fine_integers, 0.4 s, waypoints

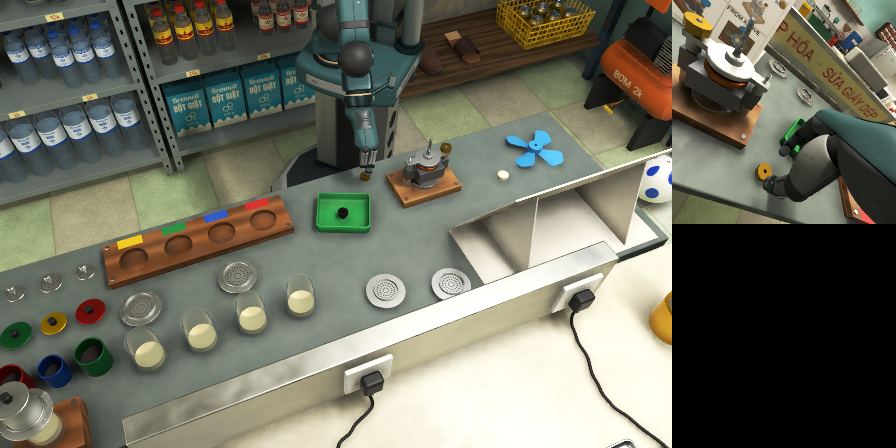R 429 243 854, 0 0 -100, 85 52 0, 20, tips 15 22 124, 15 71 126, 7 43 74. Base. Camera 1287 560 1784, -56 -26 -79, -42 91 0
42859,24286,85377,-15368,-27370,66,2015,1484,2218,12432,1483,7145,12558,660,4321,7397,0,0,0

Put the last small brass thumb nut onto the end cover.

42891,24262,81596,-15379,-27382,73,2009,1500,2215,12429,1466,7153,12554,658,4311,7396,5,0,-1
